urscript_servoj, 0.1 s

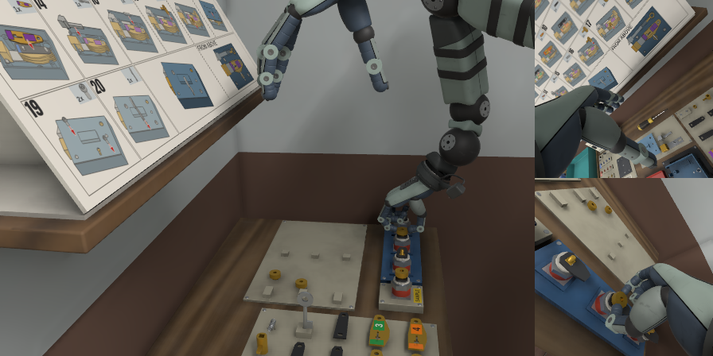R joints 120 36 -41 123 -47 35 -48, 338 -437 851, -1 0 -100, 97 -24 -1, 10, tips 14 22 91, 15 53 92, 6 37 62, -8 34 56. L joints 164 1 45 99 42 -30 6, 487 21 1233, 0 0 -100, -100 0 0, 81, tips 13 10 103, 18 -89 104, 3 -89 105, -11 -90 102. Torso joints 775. Base. Camera 494 501 1320, 10 -93 -34, -99 -9 -6
servoj([2.0947, 0.6250, -0.7154, 2.1504, -0.8187, 0.6044, -0.8334]) # right
rq_move(225) # right
set_thumb([0.014, 0.022, 0.091]) # right
set_index([0.015, 0.053, 0.092]) # right
set_middle([0.006, 0.037, 0.062]) # right
set_ring([-0.008, 0.034, 0.056]) # right
servoj([2.8631, 0.0196, 0.7899, 1.7347, 0.7292, -0.5275, 0.1112]) # left
rq_move(0) # left
set_thumb([0.013, 0.010, 0.103]) # left
set_index([0.018, -0.089, 0.104]) # left
set_middle([0.003, -0.089, 0.105]) # left
set_ring([-0.011, -0.090, 0.102]) # left
set_torso([0.775])
set_base([0.000, 0.000, 0.0000])

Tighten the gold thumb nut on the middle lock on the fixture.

servoj([2.0954, 0.6251, -0.7159, 2.1533, -0.8199, 0.6053, -0.8361]) # right
rq_move(255) # right
set_thumb([0.016, 0.039, 0.083]) # right
set_index([0.018, 0.039, 0.083]) # right
set_middle([0.006, 0.037, 0.059]) # right
set_ring([-0.008, 0.034, 0.053]) # right
set_base([0.000, 0.000, -0.0002])
